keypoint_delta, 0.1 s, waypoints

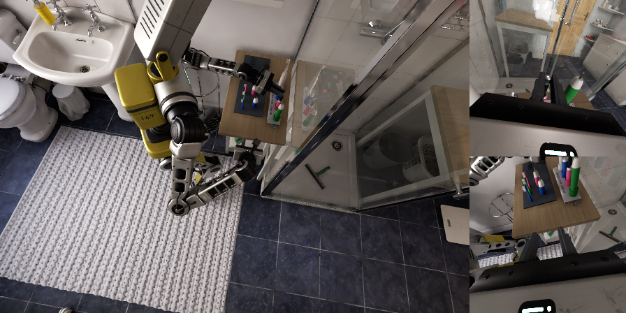R 109 838 394, 15 58 80, 98 0 -19, 39. L 276 838 672, 89 23 -39, -40 1 -92, 12. Base. Camera 973, 5 93 37, 100 -5 0

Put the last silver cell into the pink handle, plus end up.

R499501499501498501501498501 L500512500505500511495500489 B500500500
